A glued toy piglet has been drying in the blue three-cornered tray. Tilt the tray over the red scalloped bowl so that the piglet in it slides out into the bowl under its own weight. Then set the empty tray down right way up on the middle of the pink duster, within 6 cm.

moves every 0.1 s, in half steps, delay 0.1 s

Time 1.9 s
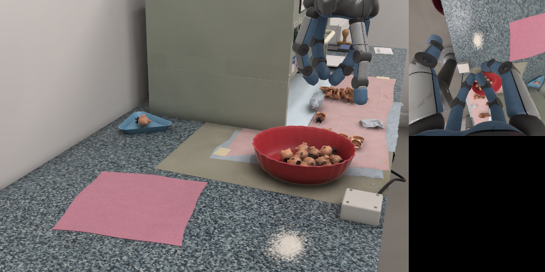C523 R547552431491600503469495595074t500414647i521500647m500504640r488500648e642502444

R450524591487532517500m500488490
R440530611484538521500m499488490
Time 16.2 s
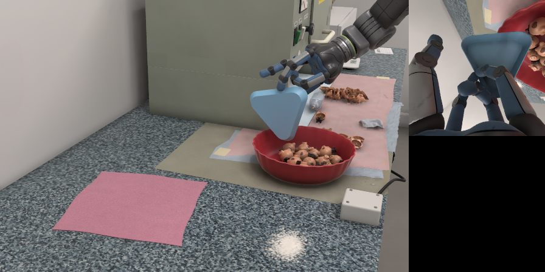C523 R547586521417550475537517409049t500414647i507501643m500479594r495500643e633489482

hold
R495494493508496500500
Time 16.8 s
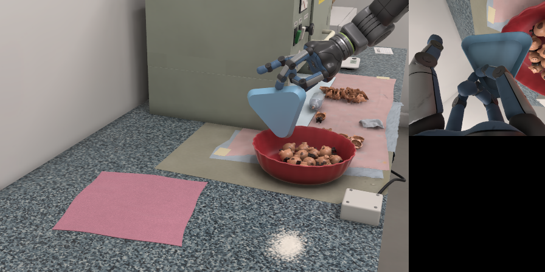C523 R545584519418552476542526413049t500414647i507501643m500479594r495500643e635488481

R440474430562468505500e535494469
R430482420566466506500e515506450
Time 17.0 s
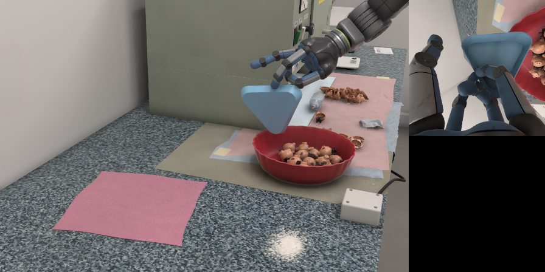C523 R541582514419554477548539422049t500414647i507501643m500479594r495500643e639487480

R421490413566466506500e496518436
R411500407566464506500
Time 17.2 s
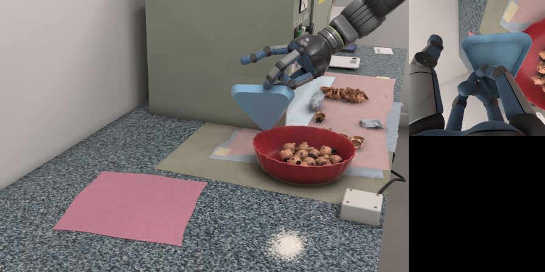C523 R536580508420557479554552435049t500414647i507501643m500479594r495500643e641487477

R405508404566464506500
R402516401566466506500
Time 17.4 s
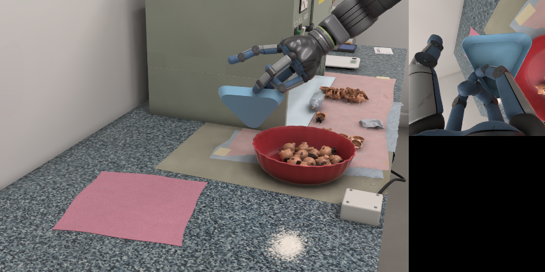C523 R529580501421559482559564450049t500414647i507501643m500479594r495500643e639489471

R400524401564466506500
R398534401562468507500
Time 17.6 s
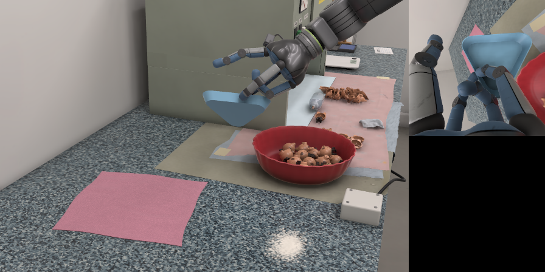C523 R521582494422561486562572468049t500414647i507501643m500479594r495500643e636493463

R398542403560468505500e447584414
R399550405558470505500
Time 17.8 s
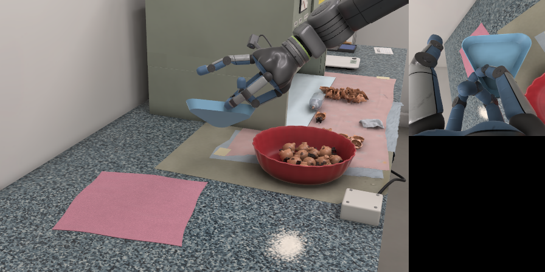C523 R513584487422562489563576486049t500414647i507501643m500479594r495500643e632499455

R399556409556470506500
R402564413556470506500
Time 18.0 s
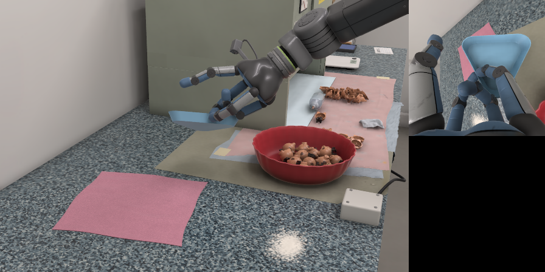C523 R505588479423563492563578504049t500414647i507501643m500479594r495500643e628505449

R403572419554470506500
R408580422554472504500
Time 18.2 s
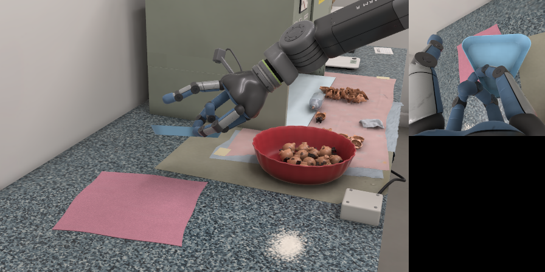C523 R498593473422563496561577520049t500414647i507501643m500479594r495500643e624513444

R413588427552472504500e447616465
R420600434548474505500e448616475
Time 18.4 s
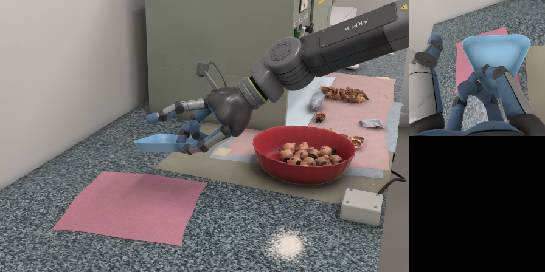C523 R490599467422562499558573536049t500414647i507501643m500479594r495500643e620522440

R426606443542478504500
R442606454529484503500
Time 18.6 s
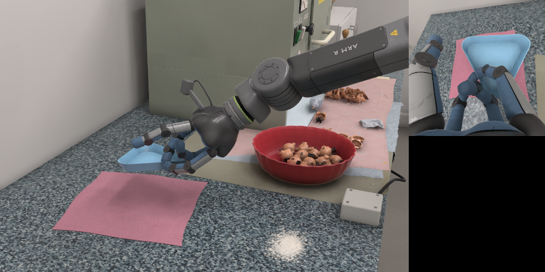C523 R484607462421562501554568549049t500414647i507501643m500479594r495500643e616531437

R456596470
R474578481507496503500
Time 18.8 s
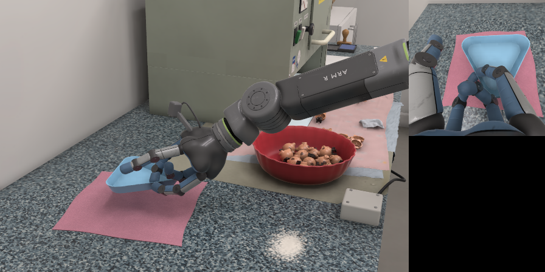C523 R479615458421561503552564557049t500414647i507501643m500479594r495500643e612540437

R486560490
R493540495
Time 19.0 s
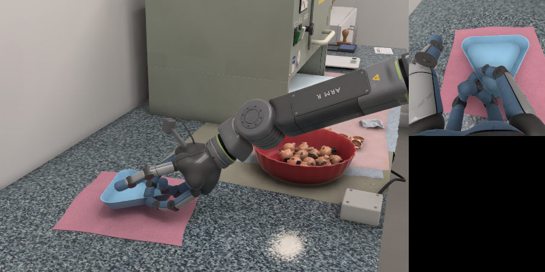C523 R477621457421561503551563559049t500414647i507501643m500479594r495500643e610546437

R498524500
hold
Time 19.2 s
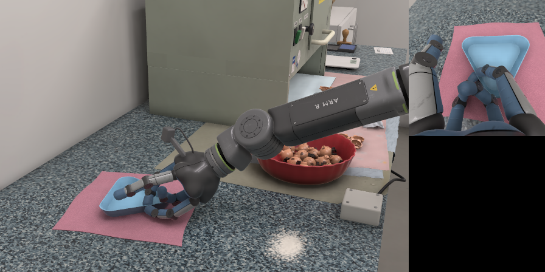C523 R477624456420560503550564559049t500414647i507501643m500479594r495500643e609550437

R500504500
hold
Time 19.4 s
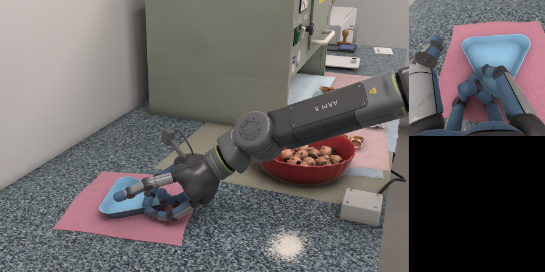C523 R477625456420560503550564559049t500414647i507500643m500479594r495500643e609551437

hold
Ri507500500r497500503
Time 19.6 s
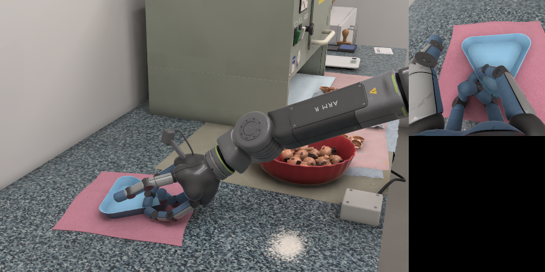C523 R477625456420560503550564559049t500414647i507500643m500479594r495500643e609551436

Rr495500504
Ri507500500r493500504
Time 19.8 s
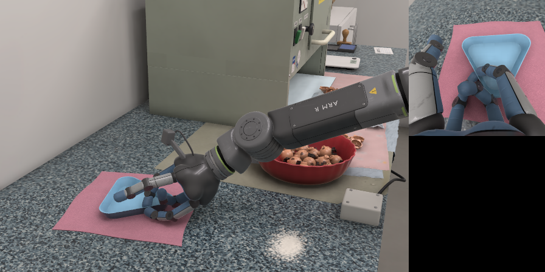C523 R477625456420560503550564559049t500414647i510500643m500479594r494500644e609551436

Ri507500500r495501502
Ri507500499r499501500
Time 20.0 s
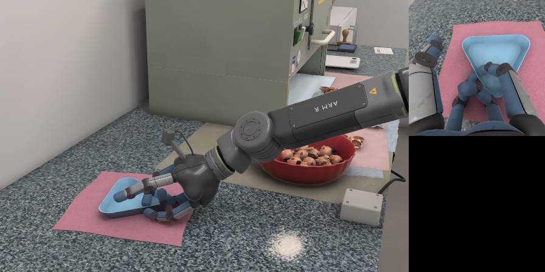C523 R477625456420560503550564559049t500414647i514500643m500479594r493499645e609551436

Ri507500499r500501500
Ri510500502
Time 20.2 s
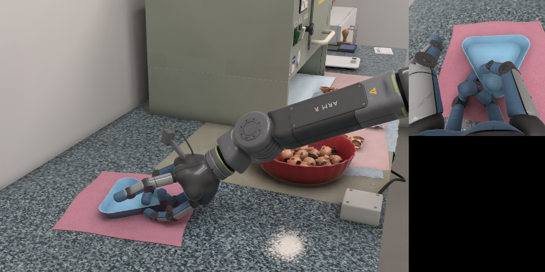C523 R477625456420560503550564559049t500414647i518500642m500479594r493499645e609551436

Ri513500504r500501500
Ri512500503
